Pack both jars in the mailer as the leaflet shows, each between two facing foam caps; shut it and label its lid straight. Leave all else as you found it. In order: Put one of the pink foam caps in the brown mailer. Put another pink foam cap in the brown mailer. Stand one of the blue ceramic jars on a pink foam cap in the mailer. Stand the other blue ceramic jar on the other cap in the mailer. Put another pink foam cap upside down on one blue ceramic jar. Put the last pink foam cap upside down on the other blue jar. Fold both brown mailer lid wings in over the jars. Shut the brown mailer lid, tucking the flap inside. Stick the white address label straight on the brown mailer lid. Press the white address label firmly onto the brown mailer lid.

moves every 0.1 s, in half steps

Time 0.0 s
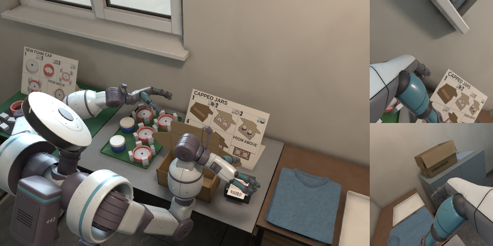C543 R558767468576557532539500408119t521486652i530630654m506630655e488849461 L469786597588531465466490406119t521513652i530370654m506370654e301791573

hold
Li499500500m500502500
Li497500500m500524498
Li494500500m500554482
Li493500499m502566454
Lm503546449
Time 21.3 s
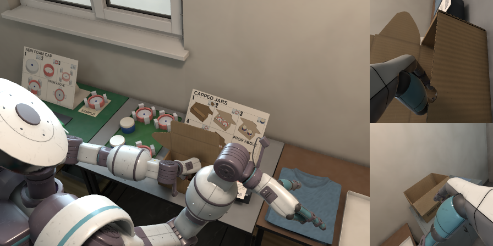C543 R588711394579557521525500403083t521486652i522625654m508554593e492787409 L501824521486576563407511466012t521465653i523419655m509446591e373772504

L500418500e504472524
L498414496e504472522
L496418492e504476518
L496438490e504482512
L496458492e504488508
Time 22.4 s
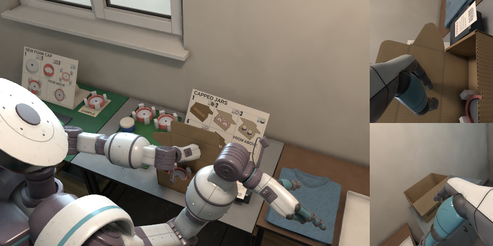C543 R588711394579557521525500403083t521486652i522625654m508554593e492787409 L501802519486576563407511466012t521465653i523419655m509446593e374765510

L494474490500498498500
L478474492496490490500
L458488497490480482500i499499500
L438498503486472472500
L422504509484464466500e422524481
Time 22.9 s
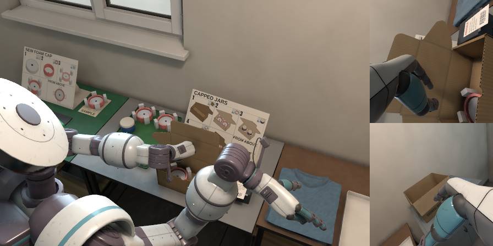C543 R588712393579557521525500403083t521486652i522625654m508554593e492787409 L493798518488581557413519455014t521466653i523417655m509446593e366767508

L412514515482460464500
L410516521483460462500
L408520525483460462500
L406522531483460462500e398510467
L405524539483460462500e398500469
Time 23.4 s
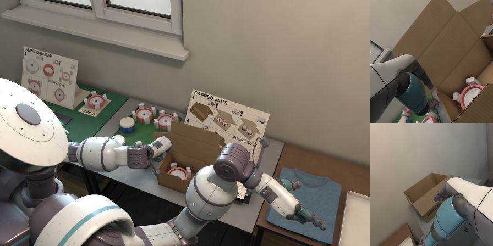C543 R588711394579557521525500403083t521486652i522625654m508554593e492787409 L471802522501592540444534425014t521466653i523417655m509446593e342772501

L407526547483460460500e398494469
L409528555481460460500e400490467
L411528565481462460500e406482469
L417524579481462460500e414476473
L423524589483462460500e428478475
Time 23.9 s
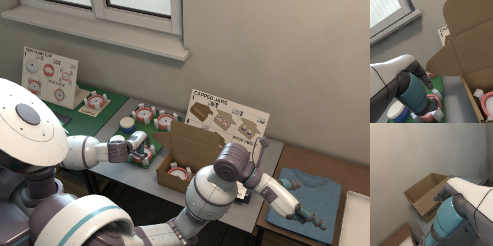C543 R588711393579557521525500403083t521486652i522625654m508554593e492787409 L449809537523593527485531406015t521466653i523417655m509446593e317768493

L435520597483462460500e446484479
L445516599485462458500e462492481
L457510593485462458500
L463508582487462460500
L471508564488464464500
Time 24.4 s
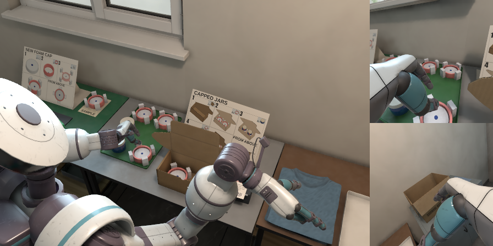C543 R588711394579557521525500403083t521486652i522625654m508554593e493787409 L437812561547585525526514404015t521466653i523417655m509446593e307767488

L477512544492466468500
L486516524494474476500e508526476
L490520512496484486500
L498510506498492494500
L500508500500496498500
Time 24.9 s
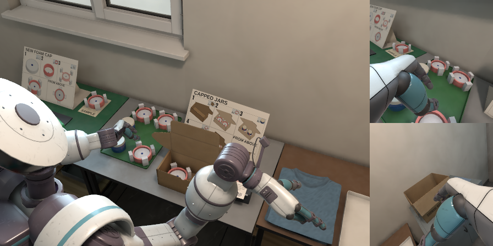C543 R588711394579557521525500403083t521486652i522625654m508554593e492787409 L433815568557576530545502411015t521466653i523417655m509446593e308772483

hold
hold
hold
L500516502
L500534504500502502500
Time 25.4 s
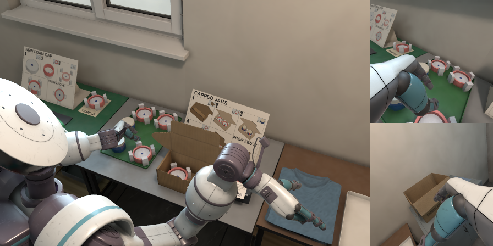C543 R588711393579557521525500403083t521486652i522625654m508554593e492787409 L433817568557576531546502411015t521466653i523417655m509446593e309773482

L500546504
L502544504
L500544502e506512492
L500540500
L500534500
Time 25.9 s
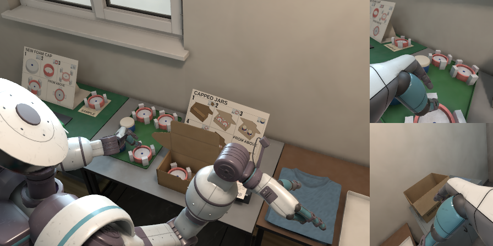C543 R588711394579557521525500403083t521486652i522625654m508554593e492787409 L434828568557577531545502411015t521466653i523417655m509446593e311777480

L500530498
L498518500
L500506500
hold
Lt500499500i500502500
Lt500496500i501505500
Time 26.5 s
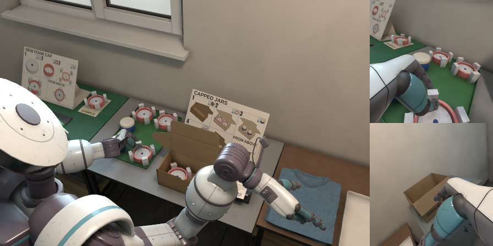C543 R588711394579557521525500403083t521486652i522625654m508554593e492787409 L434831568556577531545502411014t521466653i523418655m509446593e312778479

Li501506500
Lt500496500i501506500
Lt500497500i501505500
Lt500497500i501505500
Lt500497500i501505500
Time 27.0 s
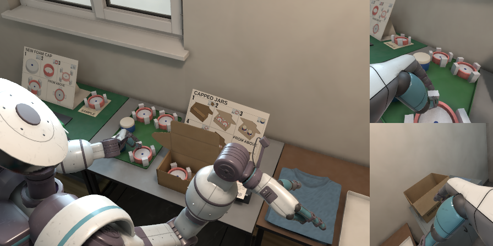C543 R588711394579557521525500403083t521486652i522625654m508554593e492787409 L434831568556577531545502411005t522461653i524426655m509446593e312778479

Lt500499500i500502499
Lt500496499i500504498m500500497
Lm500501496
Lt500495499i500505499m500500496
Lm500500496
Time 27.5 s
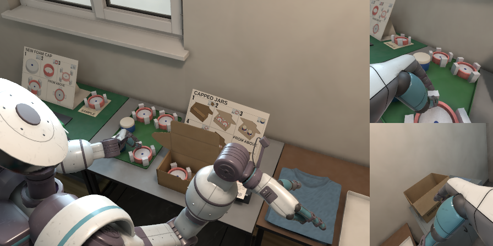C543 R588711394579557521525500403083t521486652i522625654m508554593e492787409 L434831568556577531545502411004t522460653i524427655m509446589e312778479

Li501505499m500500496
L500488500m500500496
L500476500
L500468500e492486512
L500472500
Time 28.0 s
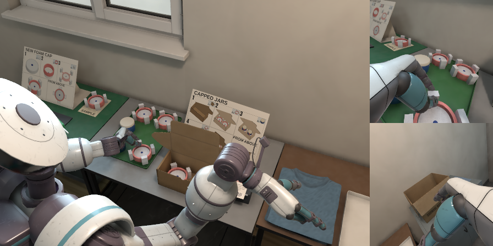C543 R588711394579557521525500403083t521486652i522625654m508554593e492787409 L434827568556577531545502411003t521460653i524427655m509446584e311777480

L500482500
hold
hold
hold
L500484500
L498466500
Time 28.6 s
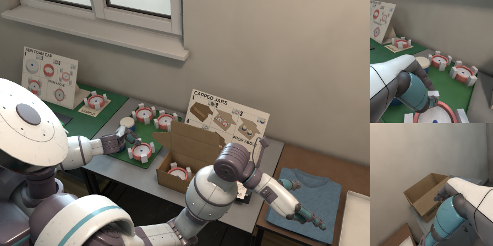C543 R588711394579557521525500403083t521486652i522625654m508554593e492787409 L434824568556577531545502411003t521460653i524427655m509446584e310776481

L494442500500502498500e482472516
L488428492500506498500e470458520
L484424466502516498500e444442513
L485434434502526496500e426432503
L505444414502528496500e440444501
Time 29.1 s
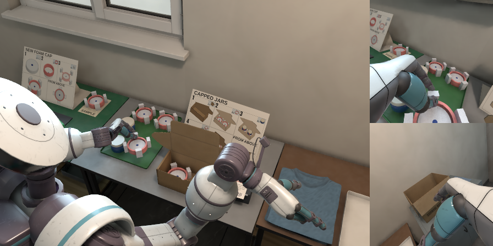C543 R588712394579557521525500403083t521486652i522625654m508554593e492787409 L431808562560575526537503407003t521460653i524428655m509446584e300765483

L533452408500526498500e474470504
L559462411500522500500e510504504
L575466419500516502500e536528506
L585472425498510502500e560550507
L589474431e580562505
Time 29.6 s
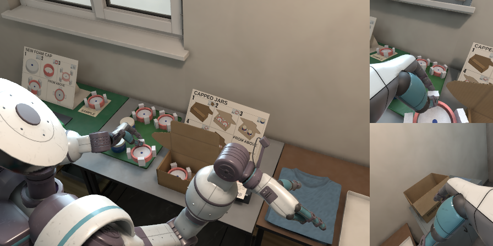C543 R588711394579557521525500403083t521486652i522625654m508554593e492787409 L445797540564575517521504402003t521460653i524428655m509446584e303767485

L595478437e596572501
L599480441500498502500e612574500
L605484447500494502500e628572496
L609486453500492502500e638566494
L611490457498488500500e646560490
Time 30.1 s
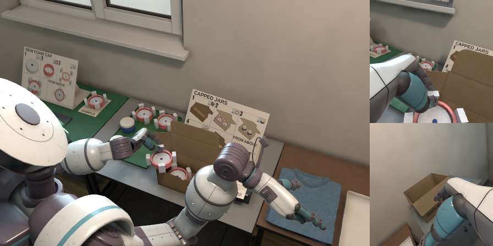C543 R588711394580557521525500403083t521486652i522625654m508554593e492787409 L470793526563576518524503403003t521460653i524428655m509446584e332784484

L611496461498486500500t502495499m500499499e650554484
L610496467498484500500e652542480
L608500471500482502500e648530478
L598506479500482502500e632520476
L582512485500484500500e608512475
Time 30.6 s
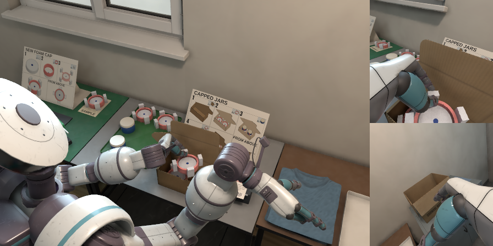C543 R588711394579557521525500403083t521486652i522625654m508554593e492787409 L497792518559577526537502407003t522460653i524428655m509445583e369794479

L558516493500488500500e572508481
L534518496500492500500e544504487
L514512500e520502492
L504504500500498498500e506500498
hold
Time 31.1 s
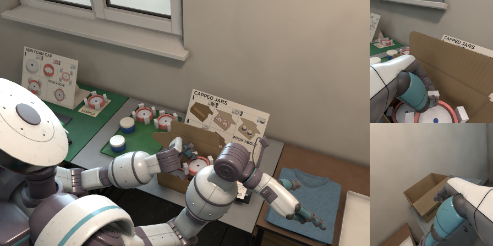C543 R588711394579557521525500403083t521486652i522625654m508554593e492787409 L506795517557577529544502410003t522460653i524428655m509445583e380795476

hold
hold
L504508508
L508520514502500502500
L508532516
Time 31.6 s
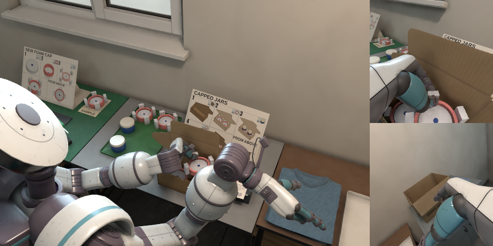C543 R588711394579557521525500403083t521486652i522625654m508554593e492787409 L507798519557577530544503410003t522459653i524428655m509445583e380795476

L504536510
L502540502
L500542498e490506490
L502548494e490506490
L502552494e492508488
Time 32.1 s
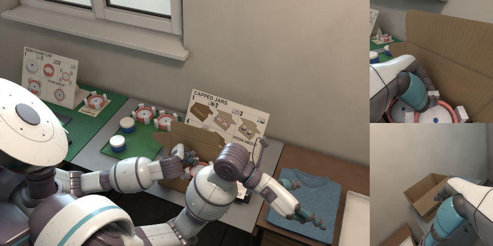C543 R588711393579557521525500403083t521486652i522625654m508554593e492787409 L508809519557577530544503410003t522459653i524428655m509445583e378797474

L504560496e492510484
L502560498e492510486
L500560500e490508486
L498562498e490508486
L500550500e494506490
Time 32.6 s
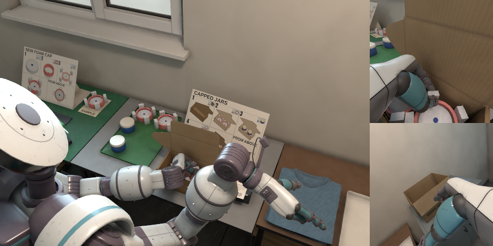C543 R588711394579557521525500403083t521486652i522625654m508554593e492787409 L508825518557577530544503410003t522459653i524428655m509445583e376799470

L500540500e496504492
L500532500e496504494
L500526500
L500516500
Lt500497499i500503499
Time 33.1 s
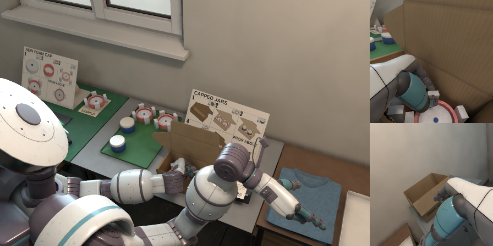C543 R588711394579557521525500403083t521486652i522625654m508554593e492787409 L508831519557577530544503410003t522459653i524428655m509445583e375800468

L500500500t500499500i500501500
Lt500501500i500499500
hold
Lt500501500i500499500
Lt500501500i500499500
Lt500503500i499497500
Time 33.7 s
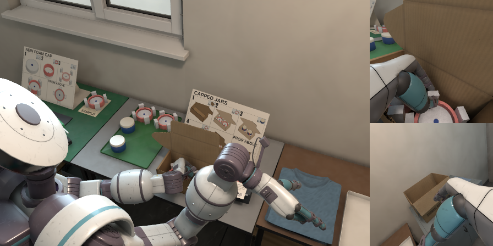C543 R588711394579557521525500403083t521486652i522625654m508554593e492787409 L508831518557577530544503410006t522461653i524426655m509445583e375800468

Lt500505500i499494500m500500502
Li499494500m500499504
Lt500502500m500499504
Lm500500503
Lt500499500m500500503
L500498500
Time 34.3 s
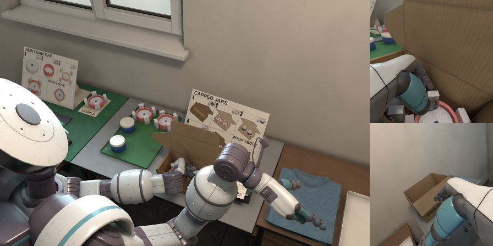C543 R588711394579557521525500403083t521486652i522625654m508554593e492787409 L508831519557577530544503410013t522465653i523419655m509444588e375800468

L500486500m500500503
L500472500
L500458500
L500448500m500501502e506492512
L500432500e508490518
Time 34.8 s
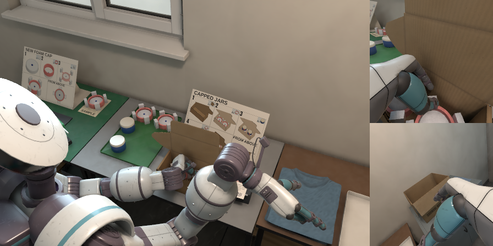C543 R588711394579557521525500403083t521486652i522625654m508554593e492787409 L508823518557577530544503410012t522465653i523419655m509445591e376799469

L500418498e512488520
L500414496e514488518
L498418492e516488516
L496438492e512492512
L496460492e508496508
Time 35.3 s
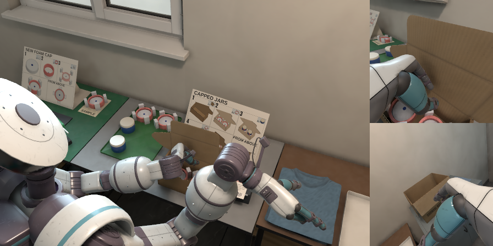C543 R588711394579557521525500403083t521486652i522625654m508554593e492787409 L507804517557577530544503410012t522465653i523419655m509445593e379797474

L498480496
hold
hold
L498486494
L494474490t500501500i500499500
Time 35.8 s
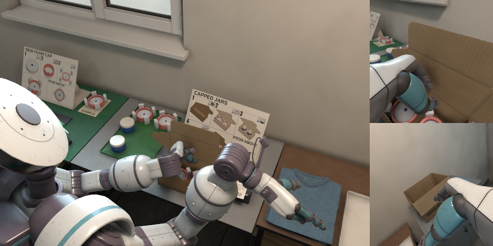C543 R588711394579557521525500403083t521486652i522625654m508554593e492787409 L507801516557577530544503410012t522465653i523419655m509445593e379796474

L478472492498502500500t499505500i499495500
L456486499494502502500t500508500i499492500e462498509
L428498509490504502500t500510500i499490500e432498513
L410508519488504502500t500511500i499489500e410496513
L398518525486504504500t500511500i499489500e396494511
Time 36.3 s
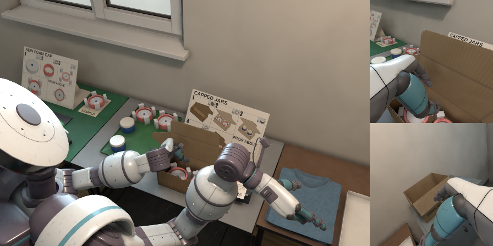C543 R588712394579557521525500403083t521486652i522625654m508554593e492787409 L494798517556579524542498409028t521475653i522408655m509445593e367796476

L394518529486504504500t500512500i499489500e392488511
L394520533486504506500t500511500i500489500e390482509
L395522537484504506500t500511500i500489500e392474511
L397520545484504506500t500511500i500489500e394468513
L397520549486504506500t500511500i500490500e396462513
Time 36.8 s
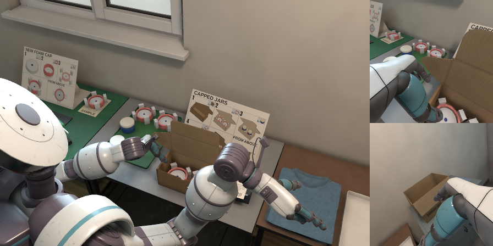C543 R588711393579557521525500403083t521486652i522625654m508554593e492787409 L467803525554583512539488409055t521493653i521390655m509445593e340791479

L401518555488506506500t500511500i500491500e400456513
L405514559488506506500t500507500e406448517
L407514565490508508500e410444519
L411510571494510508500e414438519
L415506577498514508500e418432519
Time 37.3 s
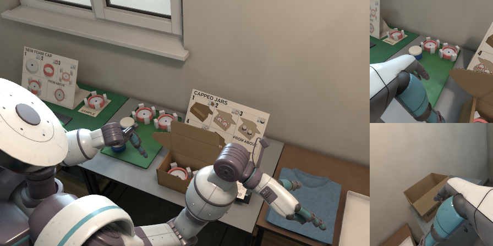C543 R588711394579557521525500403083t521486652i522625654m508554593e492787409 L443807540550587501533482408070t521504653i521381655m509445593e316778483

L417504579502518508500e422428519
L419508577506522508500e422424517
L417508577510524508500e424420515
L417508575514528508500e424416509
L417512569516530508500e428416505
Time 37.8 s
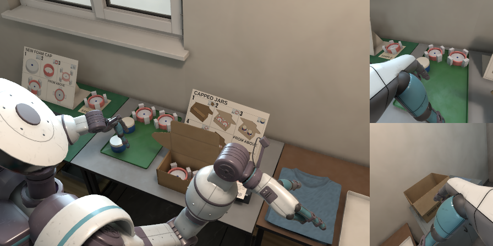C543 R588711394579557521525500403083t521486652i522625654m508554593e492787409 L422809559542590497516489402070t521504653i521381655m509445593e297758487

L421516559516528506500e438422501
L431518547514526504500e450432499
L452522531510520504500e466452498
L470520518506512502500
L486514508
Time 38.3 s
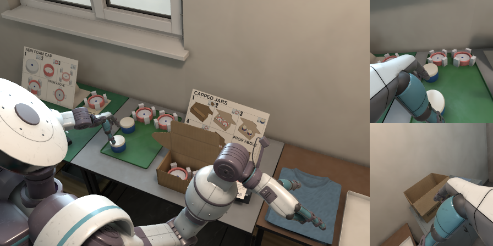C543 R588711394580557521525500403083t521486652i522625654m508554593e492787409 L407813570538593498496499400070t521504653i521381655m509445593e286743487

hold
L500500500502500500500
hold
hold
hold
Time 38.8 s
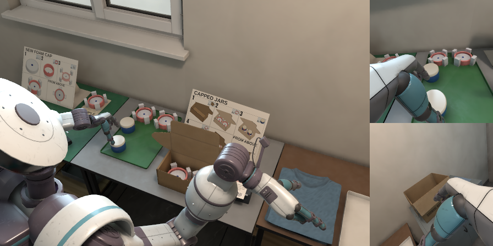C543 R588711394579557521525500403083t521486652i522625654m508554593e492787409 L406814570538593499495500400070t521504653i521381655m509445593e286743487

L500516502
L500532504
L498544504498500500500
L498542504
L500540504
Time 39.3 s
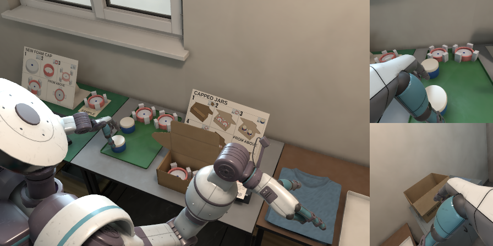C543 R588711394579557521525500403083t521486652i522625654m508554593e492787409 L406823571538593498495499400070t521504653i521381655m509445593e287748486

L500540500
L500534500
L500530498
L500518500
hold
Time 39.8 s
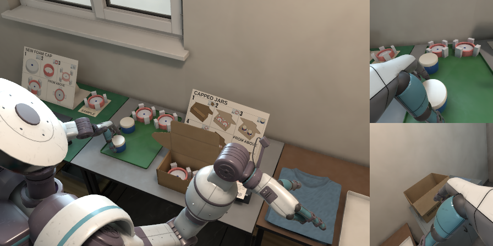C543 R588711394579557521525500403083t521486652i522625654m508554593e492787409 L406830571538593498495500400070t521504653i521381655m509445593e290753484

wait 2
Lt500496500i500503500
Lt500492500i500506500
Lt500490500i500509500
Lt500490499i500509499
Lt500490499i500509499
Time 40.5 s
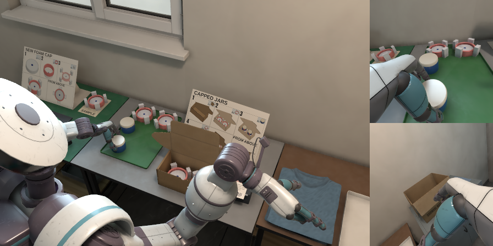C543 R588711394579557521525500403083t521486652i522625654m508554593e492787409 L406830571538593498495500400052t521491653i521392655m509445593e290753484

Lt500490500i500497500
L500500500t500498501i500502501
Lt500492501i501511501m500500496
Lt501487500i502522500
Lt501485499i502519499m500500496
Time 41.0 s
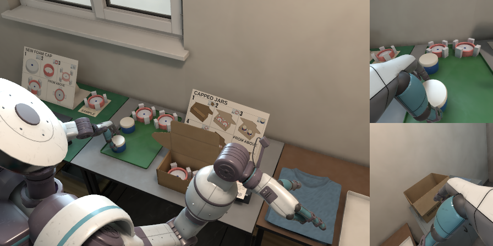C543 R588711394579557521525500403083t521486652i522625654m508554593e492787409 L406830571538593498495500400049t521489654i521393655m509445589e290753484

Lt501483499i502518499m500500496
L500498500m500500496
L500488500m500500496
L500476500m500500496
L500468500
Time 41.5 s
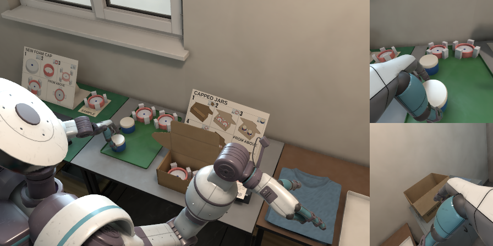C543 R588711394579557521525500403083t521486652i522625654m508554593e492787409 L406827571538593498495500400049t522489654i522394655m509445583e289752484

L500468500m500500496
L500478500
Le498490508
Lm500499499
hold
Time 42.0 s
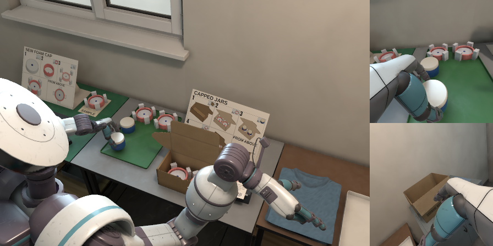C543 R588712394579557521525500403083t521486652i522625654m508554593e492787409 L406824571538593498495499400050t522489654i522394655m509445579e288749486

hold
hold
L500484500
L500466500
L502440498500502500500
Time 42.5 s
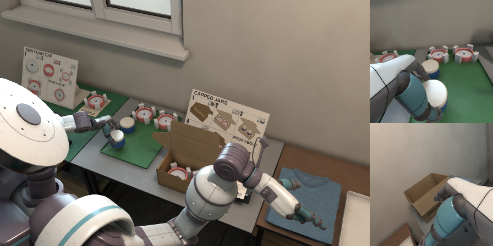C543 R588711394579557521525500403083t521486652i522625654m508554593e493787409 L406819571538593498495500400050t522489654i522394655m509444579e287747486

L508426488500508500500
L522418468502522498500
L539424447504534494500e478426518
L555438429504536492500e486444514
L565452421504534492500e496472510
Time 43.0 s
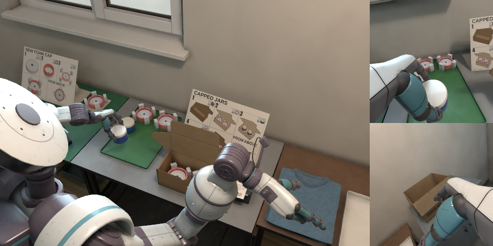C543 R588711394580557521525500403083t521486652i522625654m508554593e492787409 L415801559540591493474504404050t522489654i522394655m509444579e283733490

L573468415502528494500e508506506
L577474417502522494500
L581480419502516494500
L583488419500510494500
L587492421500504496500
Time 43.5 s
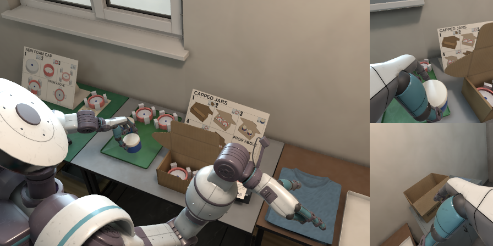C543 R588711394579557521525500403083t521486652i522625654m508554593e492787409 L435796539542590488460507409050t522489654i522394655m509444579e288743490

L589494423500498496500
L591498425500494496500e578608487
L593498427500488496500e592610483
L597498431500484498500e610612481
L599500433498478500500e626612476
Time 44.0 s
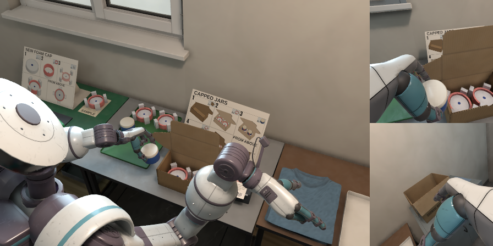C543 R588711394580557521525500403083t521486652i522625654m508554593e493787409 L458795521545589492469508405050t522489654i522394655m509444579e309770486

L601504435498474500500e642608470
L603502439498470500500e656600464
L605500445498464502500e671590460
L609498449498458504500e685574456
L613498456496452504500e697558453
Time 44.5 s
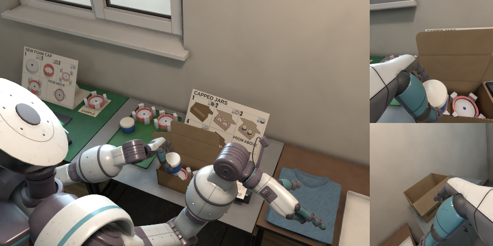C543 R588711394580557521525500403083t521486652i522625654m508554593e492787409 L485795507545589504499505400050t521489654i522394655m509444579e349794477

L613498462496450504500e699540451
L604496471496448506500e689520453
L594494481496450506500e673502456
L578494491496454506500e646488464
L562502497496462506500
